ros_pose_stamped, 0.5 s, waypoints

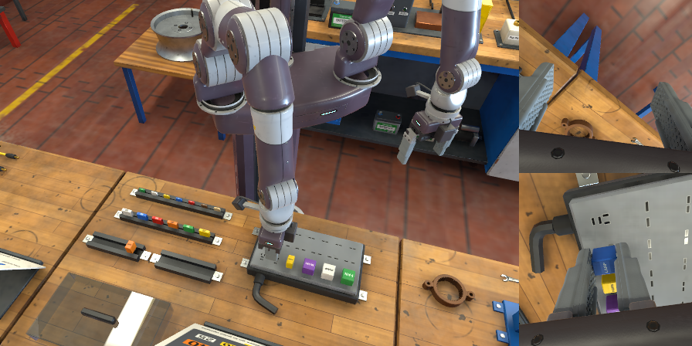R 404 -158 91, -1 0 -100, -83 56 0, 22. L 318 253 216, 0 0 -100, 0 100 0, 94. Base. Camera 816 -319 855, -64 20 -74, 29 96 0
right_pose: {position: {x: 0.4043, y: -0.1583, z: 0.0914}, orientation: {x: 0.471, y: -0.882, z: 0.001, w: 0.003}}
right_gripper: {position: 0.0219}
left_pose: {position: {x: 0.3183, y: 0.2527, z: 0.2159}, orientation: {x: 0.000, y: -1.000, z: 0.000, w: 0.001}}
left_gripper: {position: 0.0940}
base: {forward: 0.0000, left: 0.0000, turn_left: 0.000}

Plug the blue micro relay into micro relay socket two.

right_pose: {position: {x: 0.4060, y: -0.1563, z: 0.0902}, orientation: {x: 0.475, y: -0.880, z: 0.000, w: 0.001}}
right_gripper: {position: 0.0000}
left_pose: {position: {x: 0.3181, y: 0.2517, z: 0.2161}, orientation: {x: 0.000, y: -1.000, z: 0.000, w: 0.001}}
base: {forward: 0.0002, left: 0.0002, turn_left: 0.000}
